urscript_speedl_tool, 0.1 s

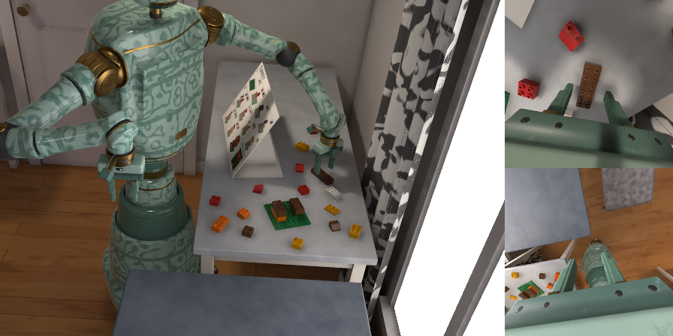R -268 955 1121, 0 100 0, -100 0 -1, 45. L 355 1221 1658, 0 100 0, 82 0 57, 57. Base. Camera 1265, 4 60 80, 100 -7 0

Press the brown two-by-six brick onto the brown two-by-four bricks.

speedl(in_tool([0.000, 0.000, 0.000, 0.00, 0.00, 0.00]), a=5) # right
rq_move(150) # right
speedl(in_tool([0.001, -0.008, 0.048, 0.00, 0.00, 0.00]), a=5) # left
rq_move(122) # left
set_base([0.000, 0.000, 0.00])
